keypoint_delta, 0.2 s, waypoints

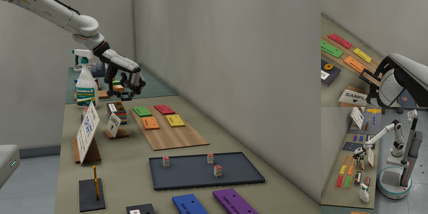R -140 318 1373, -1 100 -1, 99 1 16, 20, tips 24 37 154, 24 92 156, 9 64 89, -14 61 80, -31 59 72. Base. Camera 464, -1 25 97, 100 3 0

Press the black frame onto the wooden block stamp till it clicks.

R485501548515499503485499499t501505498i501495498m500500500r500500500l501500500 B500500500
